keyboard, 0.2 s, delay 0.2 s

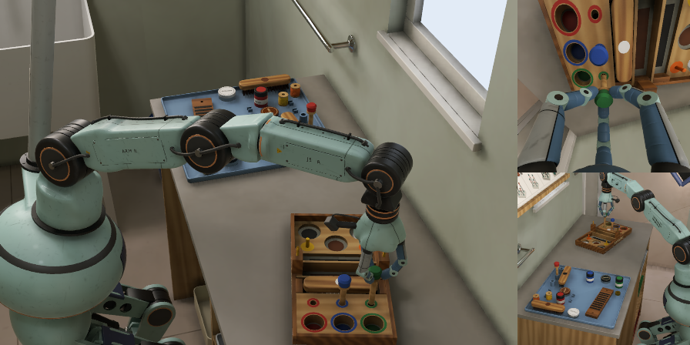R 225 1068 1061, 1 100 0, 62 -1 78, 19, tips 0 -18 145, 15 9 145, -15 9 145. Base. Camera 1189, 0 61 79, 100 0 0

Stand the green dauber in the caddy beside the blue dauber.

> f5 x15
